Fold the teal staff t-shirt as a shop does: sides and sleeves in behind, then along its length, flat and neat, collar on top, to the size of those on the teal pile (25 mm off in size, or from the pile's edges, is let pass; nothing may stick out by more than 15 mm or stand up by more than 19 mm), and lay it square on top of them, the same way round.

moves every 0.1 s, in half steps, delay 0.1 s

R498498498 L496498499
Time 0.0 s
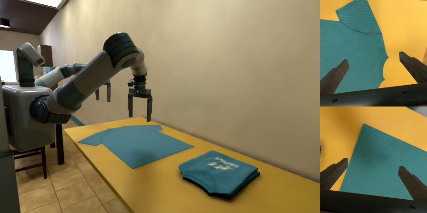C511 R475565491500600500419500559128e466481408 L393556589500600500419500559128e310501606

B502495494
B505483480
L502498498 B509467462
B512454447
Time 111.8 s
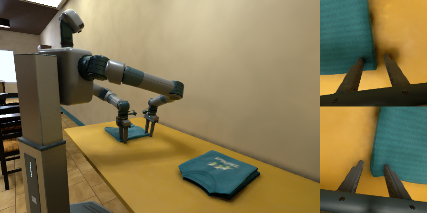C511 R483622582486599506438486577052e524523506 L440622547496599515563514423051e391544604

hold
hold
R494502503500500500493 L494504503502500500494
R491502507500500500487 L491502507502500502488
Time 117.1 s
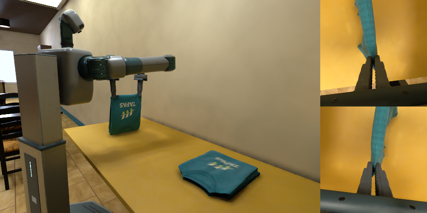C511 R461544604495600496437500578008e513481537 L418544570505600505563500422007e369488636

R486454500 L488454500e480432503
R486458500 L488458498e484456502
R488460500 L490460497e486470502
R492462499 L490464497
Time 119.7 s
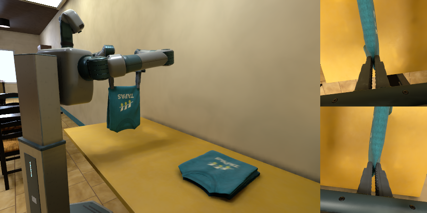C511 R458530604495600496437500578008e511473538 L415530569505600505562500422007e365473635

R510494472498512498500 L495496491498512498500
R512494466498516498500 L495494491498516498500
R513494462498518498500 L494494489498518498500
R515494460498518498500 L494494489498520498500
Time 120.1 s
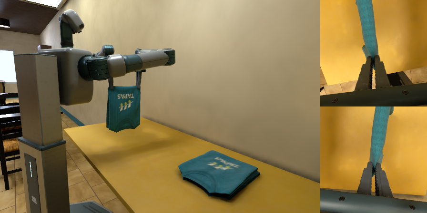C511 R460529599495600495444501583008e513472534 L415529568506600503556499417007e365474636

R516494455498520498500 L494494489498520498500
R516494453496522499500e519490463 L496494488498520498500
R515494450496522499500 L496494488496522499500
R515492450496522499500 L496494488496524499500
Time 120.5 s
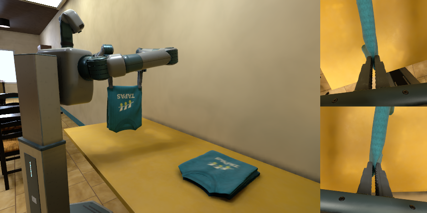C511 R464529591495600494455503589008e517471527 L415529566507600500545497411007e365475636

R515492448496524499500 L496494488496526499500
R515492446496526499500 L496494488496526499500
R515492444496526499500 L498494488496526499500
R514492442496526499500 L498494488496524499500
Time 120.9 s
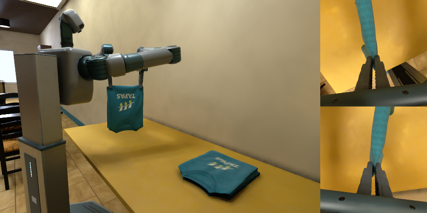C511 R467528582495600493468505595008e520470519 L415528565508600497531494405007e365477636

R514492442496526499500 L500492488496526499500
R512492440494526499500 L500492488496526499500
R510492442494524499500 L503492490496526499500
R510492442494524499500 L503494490496524499500
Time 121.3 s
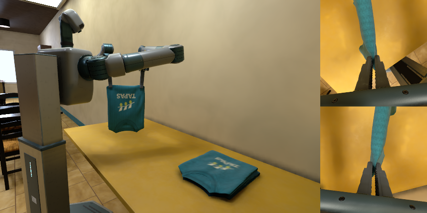C511 R469527572494599491483508598008e523470511 L415527563507599493517492402007e366479636

R511494444496524499500 L503494492496524499500
R509494444496524499500 L503494492496524499500
R507494445496524501500 L505494491496524499500
R505492449496524501500e510498454 L505494491498524500500
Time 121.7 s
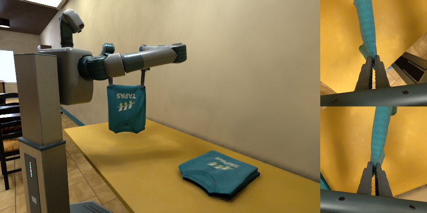C511 R471526563494599490497510599008e526470502 L416526561507599489503489401007e367482636

R504492451496522501500e508496457 L505494491498522500500
R502492453496520501500e505494461 L505494491498520500500
R502494455496518501500 L503494492496518501500
R501494462496516501500 L503494494496518501500
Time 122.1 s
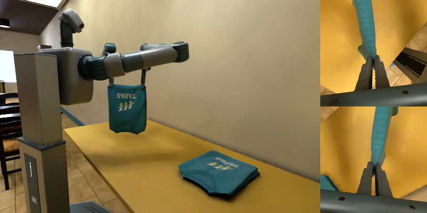C511 R473526555492599489509512599008e527469494 L418525560505599487490488401007e369483635

R501494466496516501500 L503494494498516500500
R500496470496514501500 L505496493498514498500
hold
R496496488
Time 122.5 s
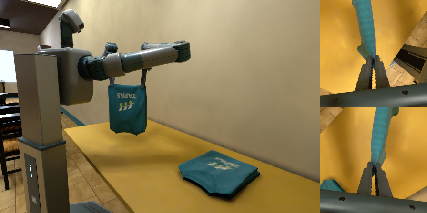C511 R473525550490599488517514598008e528469489 L419525559504599485482486403007e370484635

R496496497
hold
hold
hold
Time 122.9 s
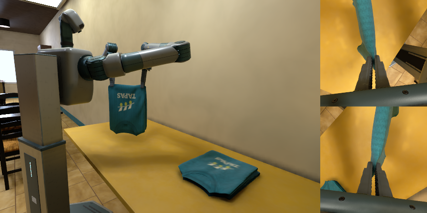C511 R473525550490599487517514597008e528469489 L419525559504599485482486403007e370485635

hold
hold
hold
Re495478495
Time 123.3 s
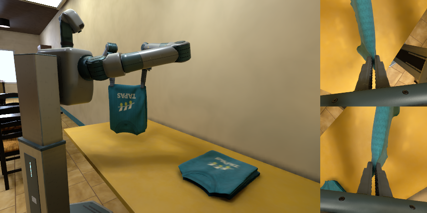C511 R473525550490599487517514598008e528469489 L419525559504599485482486403007e370485635

Re490458489
Re486444486
Re484444486
Re482444486
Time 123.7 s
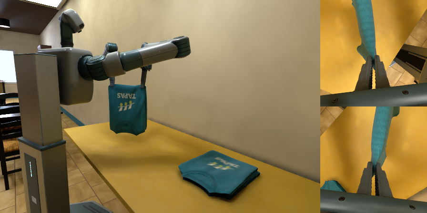C511 R473525550490599487517514598008e526461487 L419525559504599485482486403007e370485635

Re478442489
Re476440489
Re475440491
Re473440494
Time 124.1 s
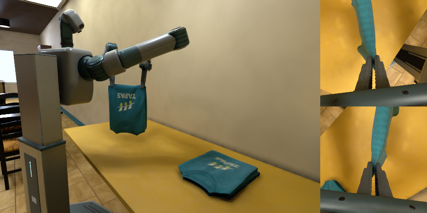C511 R473525550490599487517514597008e522451485 L419525559504599485482486403007e370485635

Re471438494
Re471442496
hold
hold
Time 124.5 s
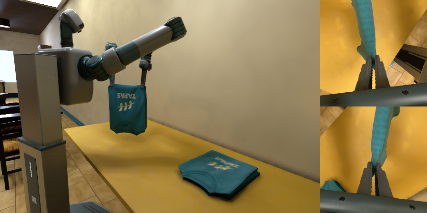C511 R473525550490599487517514597008e517442484 L419525559504599485482486403007e370485635

hold
hold
hold
hold
hold
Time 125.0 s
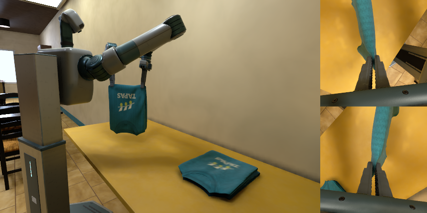C511 R473525550490599487517514598008e517441484 L419525559504599485482486403007e370485635

L496496501
Re496502501 Le500504500
R498496498e494506499 Le500506498
Re494512497 Le500508498
Re494518497 Le500508498
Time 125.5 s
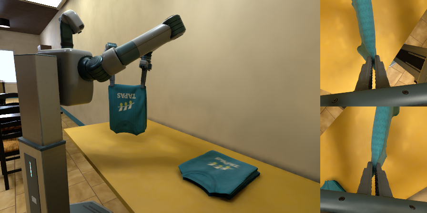C511 R473525549490599487517514597008e516442483 L419525559504599485482486403007e370485634

Re494522497 L496496499e499510496
Re494526497 Le501512496
R496496501e492528497 Le501514496
Re491532495 Le501516494
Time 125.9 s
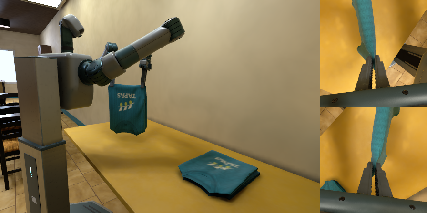C511 R473525550490599488517514598008e515446482 L419525559504599485482486403007e370487634

Re489534495 Le499516494
Re489534495 Le499518492
Re489534495 Le499518492
Re487534496 Le501518492
